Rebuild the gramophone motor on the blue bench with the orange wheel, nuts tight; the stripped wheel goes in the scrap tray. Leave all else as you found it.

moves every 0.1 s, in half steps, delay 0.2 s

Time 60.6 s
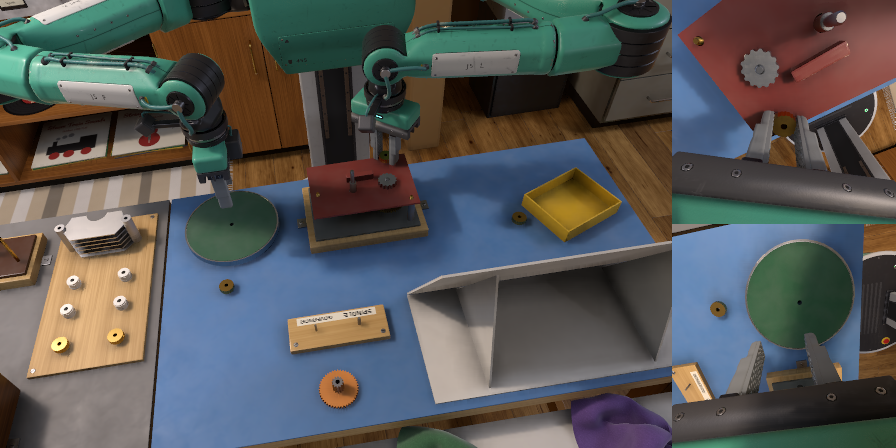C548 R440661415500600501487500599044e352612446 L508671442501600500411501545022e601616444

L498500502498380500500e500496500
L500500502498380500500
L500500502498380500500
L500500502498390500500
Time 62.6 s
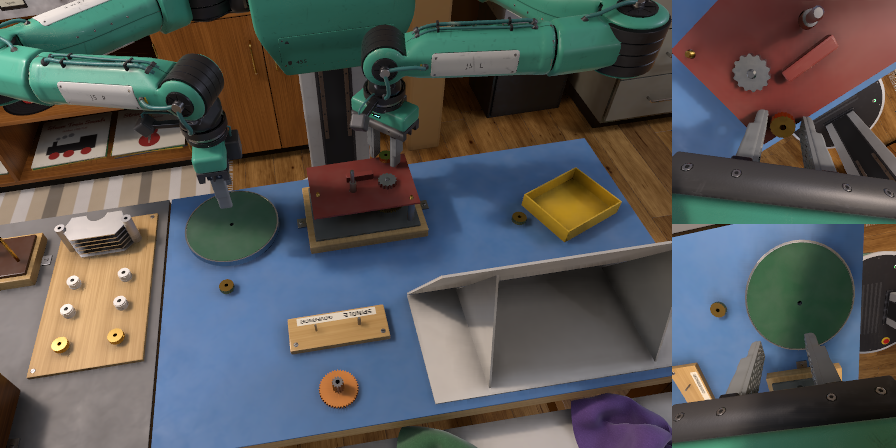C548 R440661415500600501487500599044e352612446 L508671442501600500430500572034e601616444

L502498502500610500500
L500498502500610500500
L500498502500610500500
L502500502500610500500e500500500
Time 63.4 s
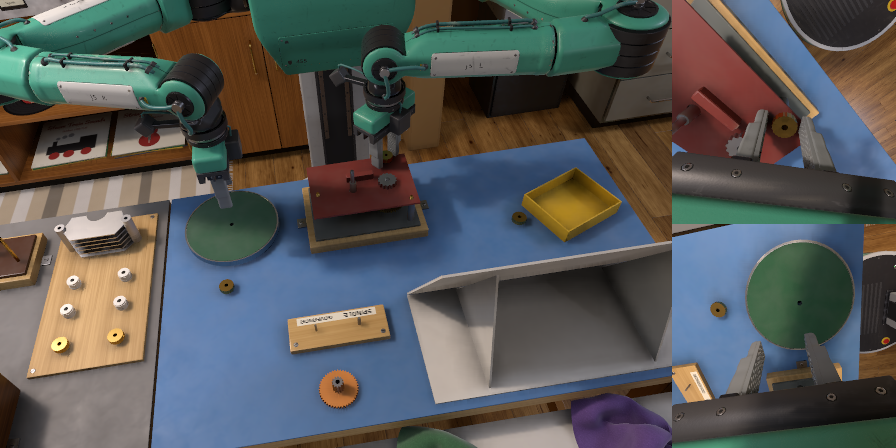C548 R440661415500600501487500599044e352612446 L508671442501600500578500563034e601616444

L500498502500610502500
L500500502500610502500
L502500502500610500500e500500498
L502498502500610500500
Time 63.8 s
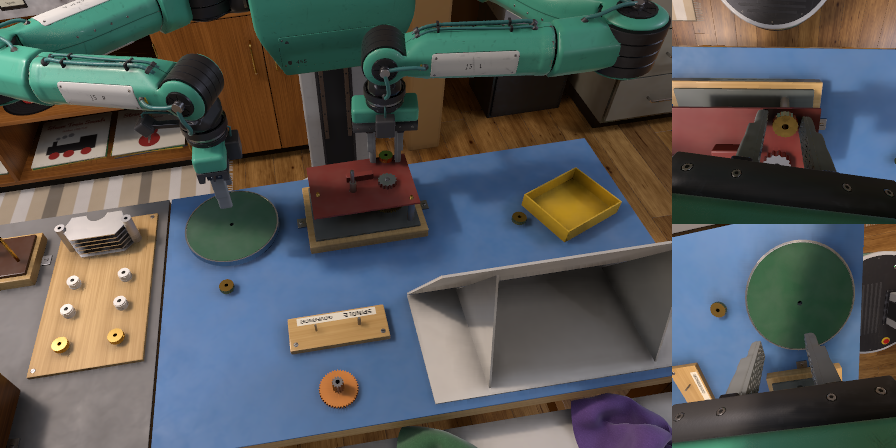C548 R440661415500600501487500599044e352612446 L508671442500600500597500475034e601617444

L500498502500610500500
L502498502500602500500
L502498502500564500500
L502498502500514502466e504498502
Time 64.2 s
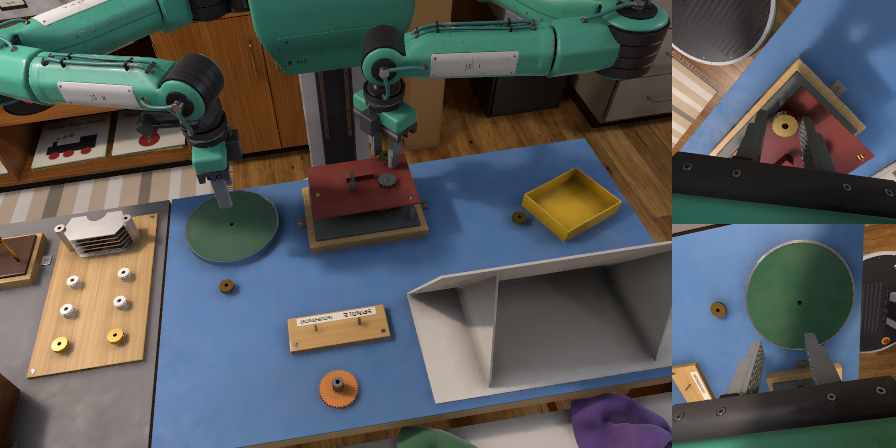C548 R440661415500600501487500599044e352612446 L508671442501600500557499418034e601617444

L500500502500454502500
L500498502500406500500
L500498504500384500500e500500498
L500498504500380500500
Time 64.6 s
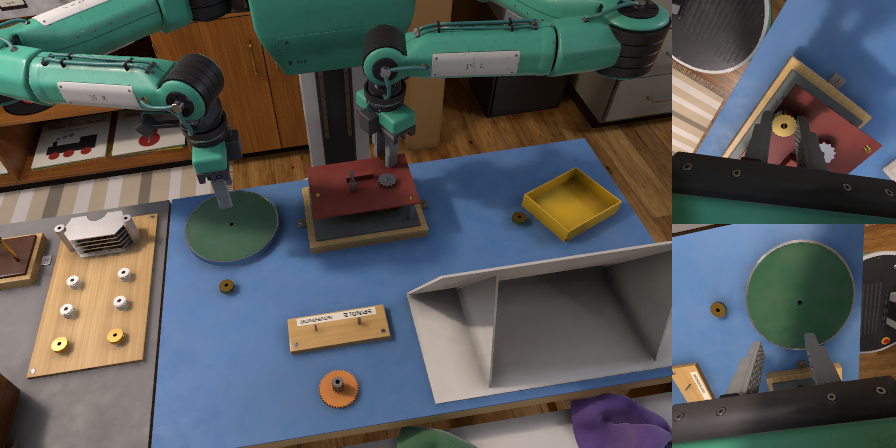C548 R440661415500600501487500599044e352612446 L508671442501600500570500428024e601617444

L500498504500380500500
L500498504500378500500e500498500
L500498504500378500500
L500498504500380500500
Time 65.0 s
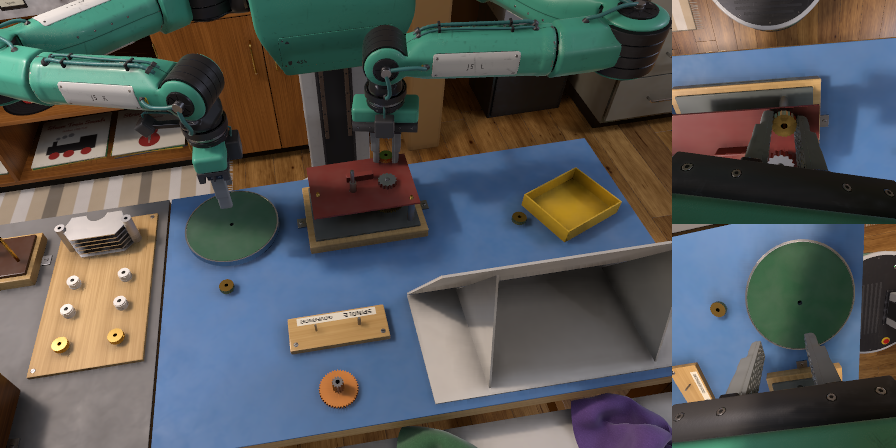C548 R440661415500600501487500599044e352612446 L508671442500600500600500498023e601617444

L498498504500380498500
L498498504500380498500e497498496
L498498504500380500500
L498498504498380500500
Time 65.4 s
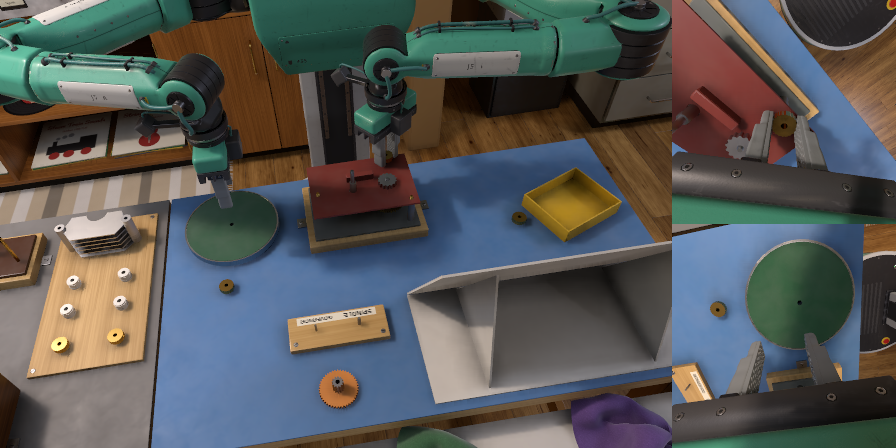C548 R440661415500600501487500599044e352612446 L508671442501600500563499577023e601617444

L498498504498380500500e500496500
L498498504500380500500
L498498502500380502500
L498498502498378502500
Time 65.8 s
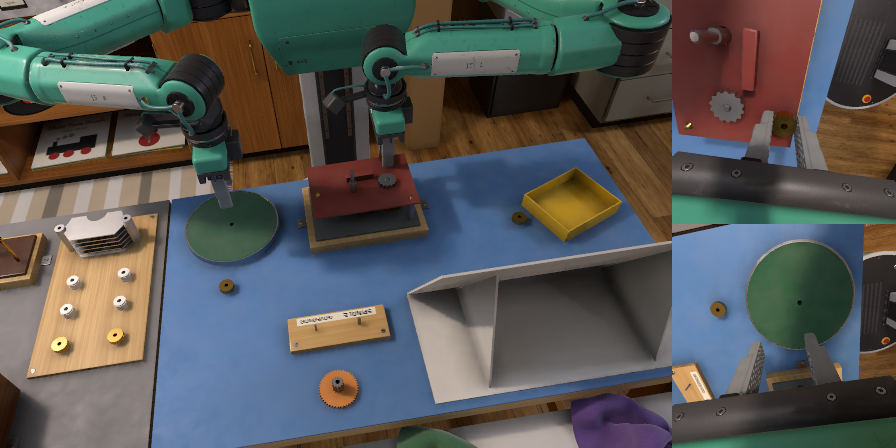C548 R440661415500600501487500599044e352612446 L508671442501600500469500595023e601616444

L498498502498378500500e500498498
L498498502500380500500
L498498502500380500500
L498498502498380500500e498496500
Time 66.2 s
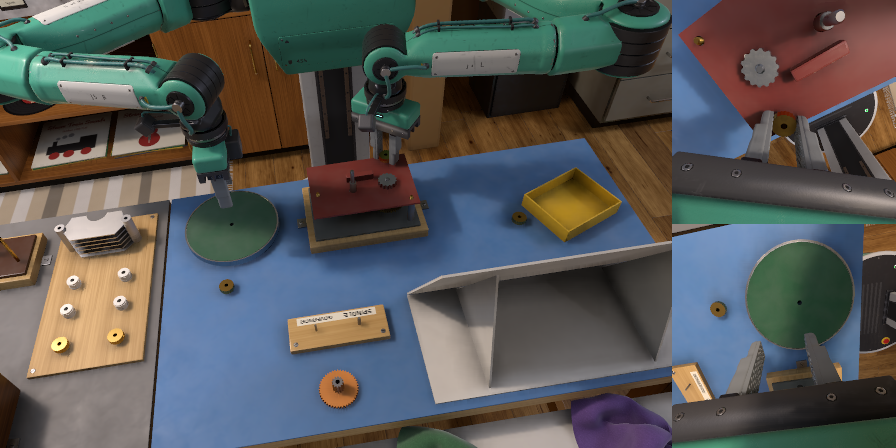C548 R440661415500600501487500599044e352612446 L508671442501600500411501545023e601616444

L498498502498380500500
L500498502500380500500
L500498502500380500500
L500498502498388500500e502494500
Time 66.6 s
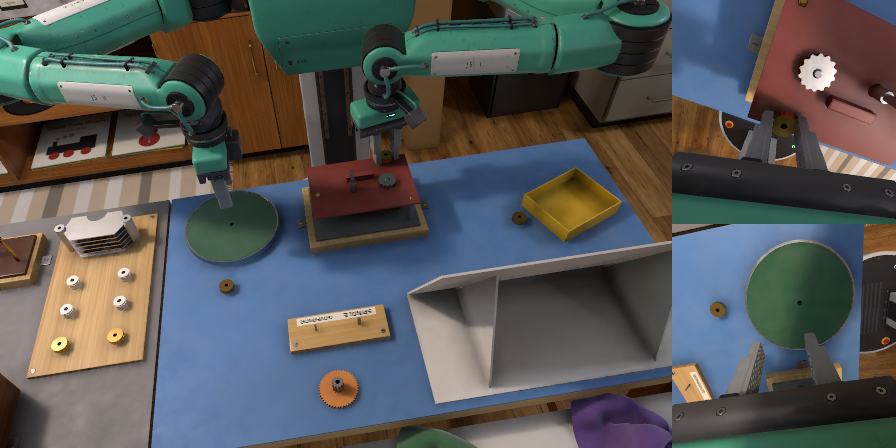C548 R440661415500600500487500599044e352612446 L508671442501600500409501458023e601615444

L500498502498430500500
L500498502500482500511
L500498502500546500500
L500500502500596502500
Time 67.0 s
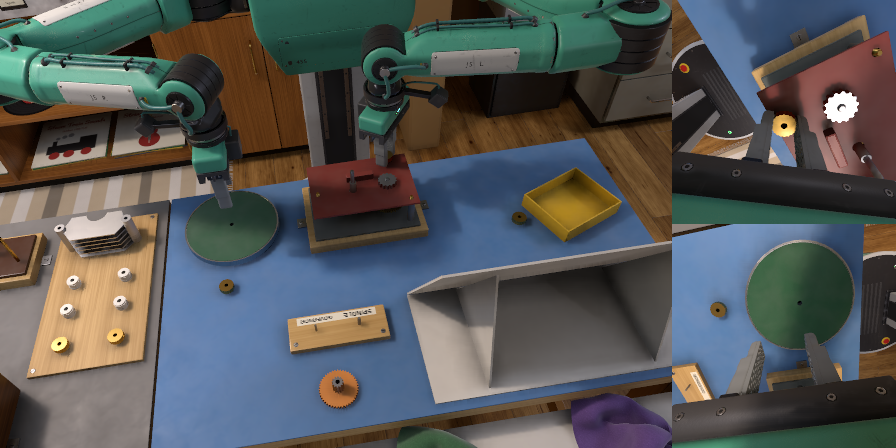C548 R440661415500600501487500599044e352612446 L508671442501600500453501412023e601615444

L502500502500616502500
L502498502500618500500e498500500
L502498502500620500500
L500500502500620500500
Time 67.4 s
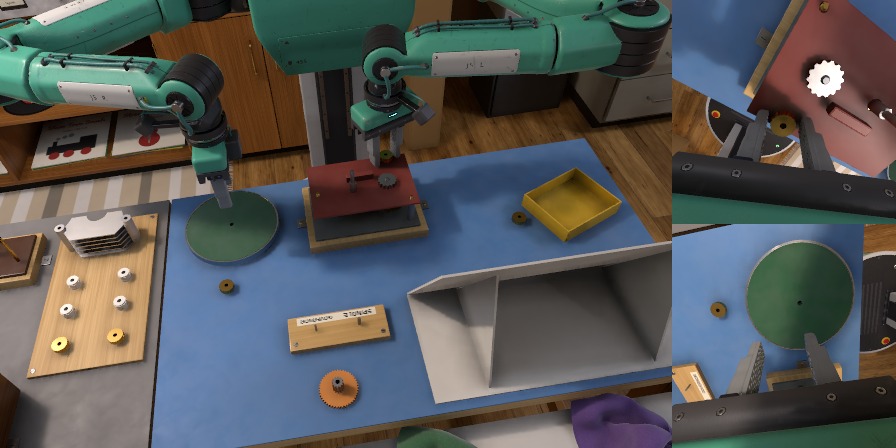C548 R440661415500600500487500599044e352612446 L508671442500600500407500462034e601616444

L502500502500618500500
L502498502500618500500e500500500
L502498502500618500500
L500498502500620500500
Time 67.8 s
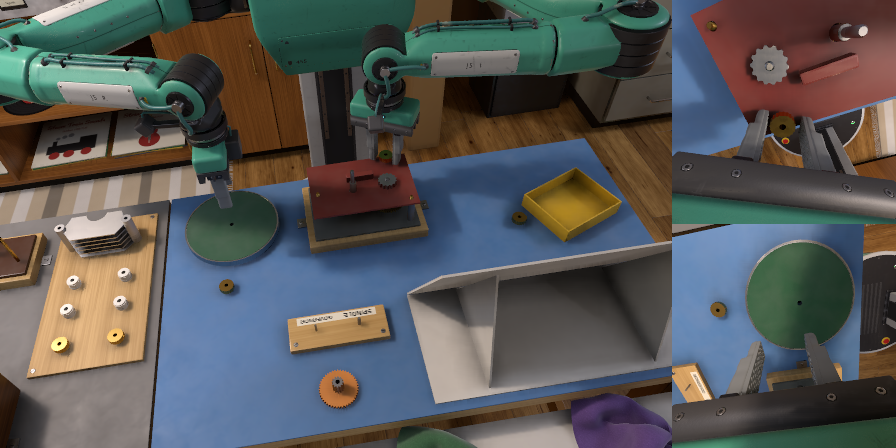C548 R440661415500600501487500599044e352612446 L508671442500600500413500549034e601616444

L500500502500620500500
L502498502500620500500e500498498
L502498502500620500500
L502498502500620500500
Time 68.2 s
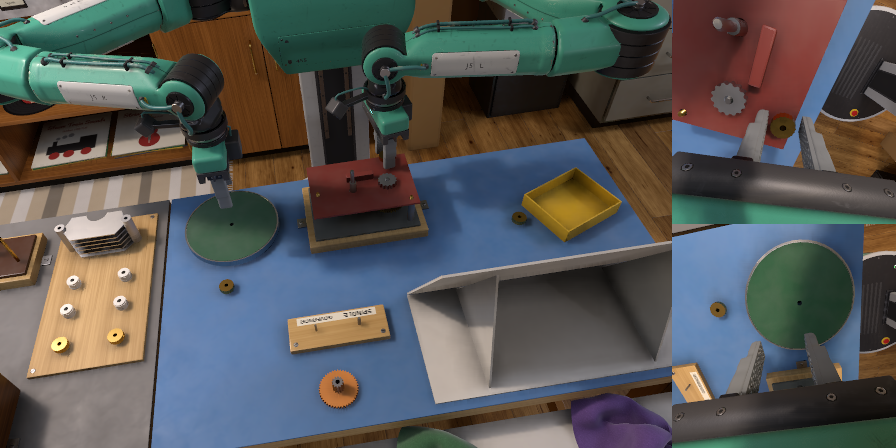C548 R440661415500600501487499599044e352612446 L508671442500600500484500599034e601617444

L502500502500620500500
L502498502500618500500e498500498
L500498502500618500500
L500498502500620500500
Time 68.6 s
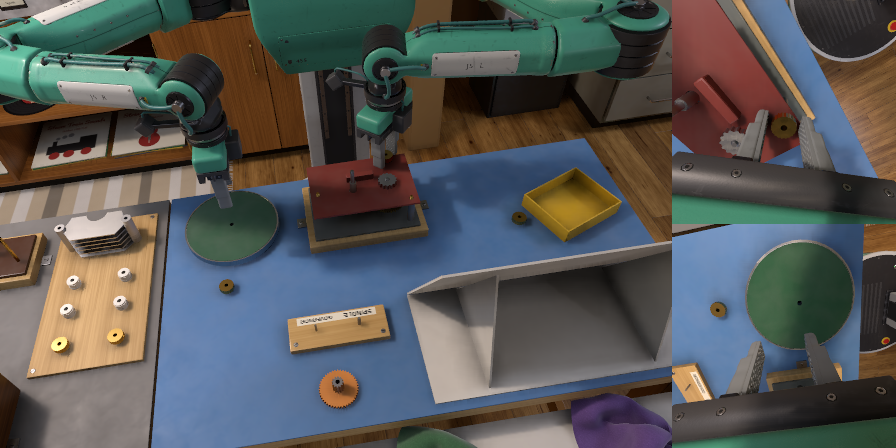C548 R440661415500600501487500599044e352612446 L508671442500600500567500574034e601617444

L502498502500620500500e500500498
L502498502500618500500
L502498502500618500500
L502500502502620500500e502502498
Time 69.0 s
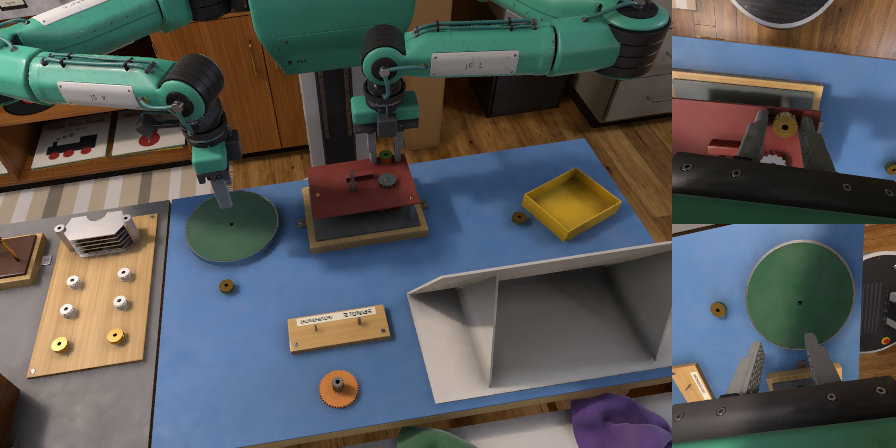C548 R440661415500600500487500599044e352612446 L508671442501600500599499483034e601617444

L502500502502620500500
L500498502500610502500
L500498502500570502500
hold
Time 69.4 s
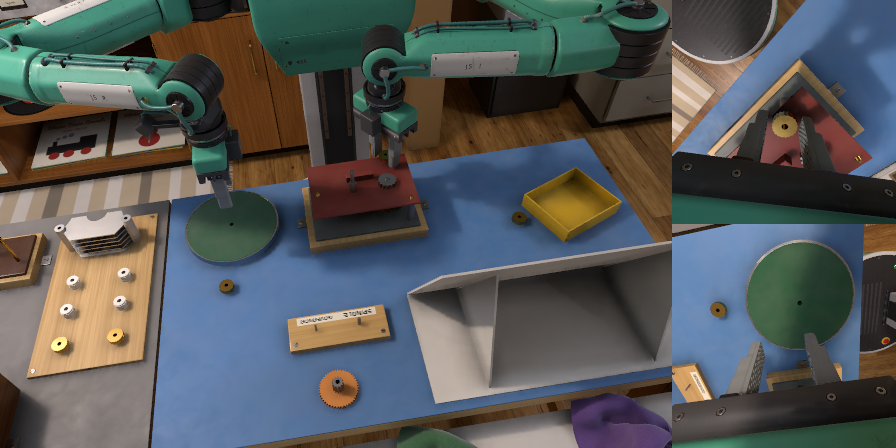C548 R440661415500600501487500599044e352612446 L508671442501600500558500419034e601617444

L502498502500504500500
hold
hold
L502500502500450500466e500494500
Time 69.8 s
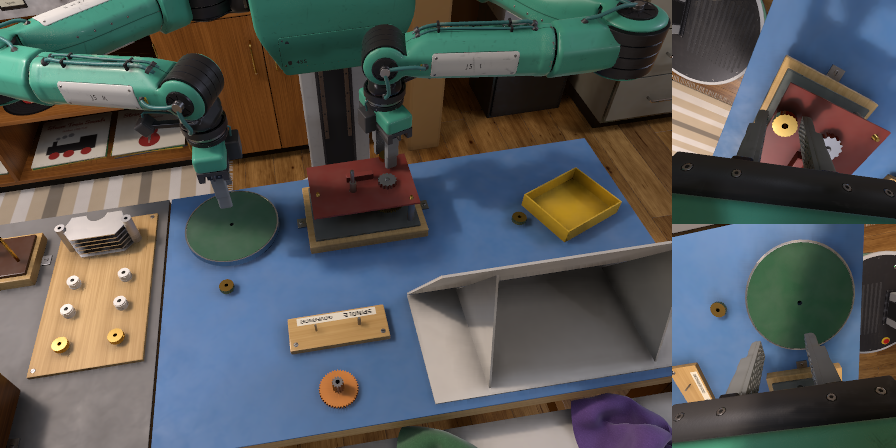C548 R440661415500600500487500599044e352612446 L508671442501600500540500408034e601617444

L502500502500400500500
L502498500498382500500
L500498504498380500500
L500498504500380500500e500500498
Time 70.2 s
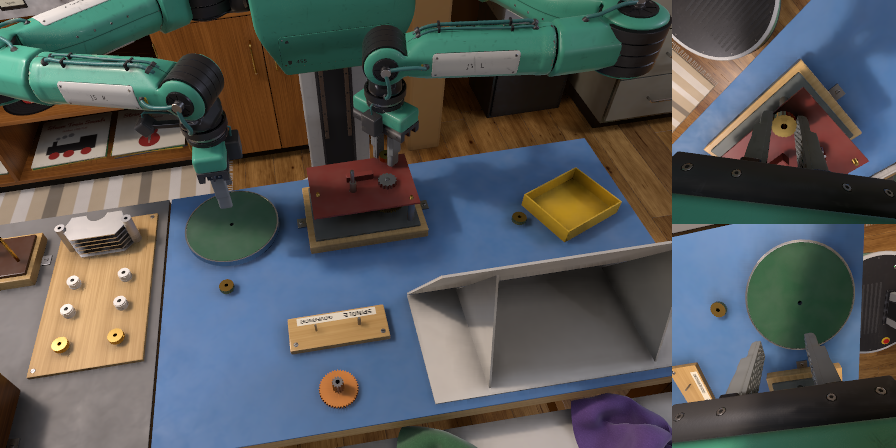C548 R440661415500600501487499599044e352612446 L508671442501600500584500446024e601617444

L500498504500380500500
L500498504498380500500
L500498504500380500500e498500498
L500498504500380500500
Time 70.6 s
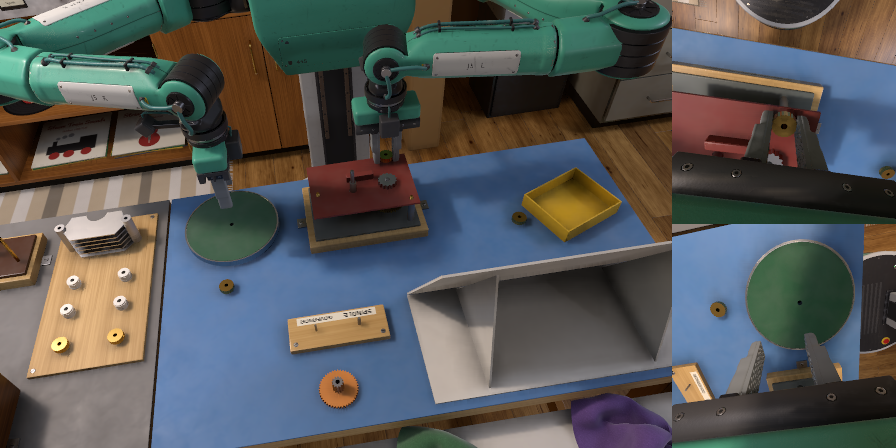C548 R440661415500600501487499599044e352612446 L508671442500600500598500521024e601617444

L500498504500382500500
L500498504500382500500e496496500
L498498504500380500500
L498498502500380500500
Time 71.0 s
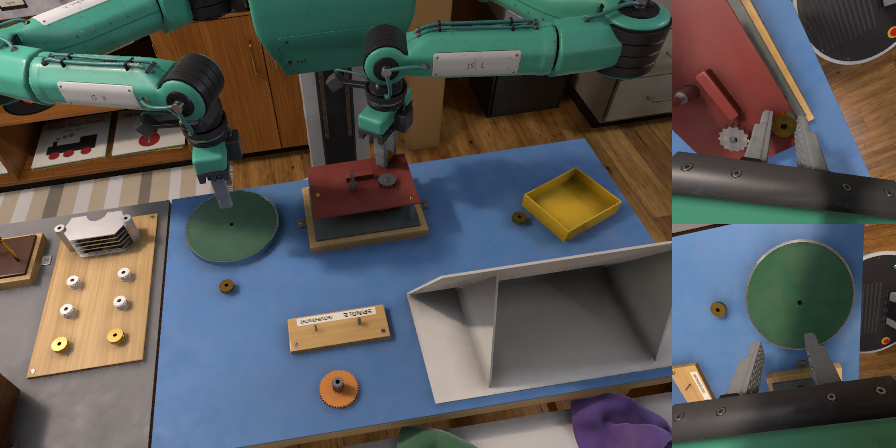C548 R440661415500600501487500599044e352612446 L508671442500600500544500590024e601617444

L498498502500380500500
L498498502500382500500e496494500
L498498502500382500500
L498498502498380500500
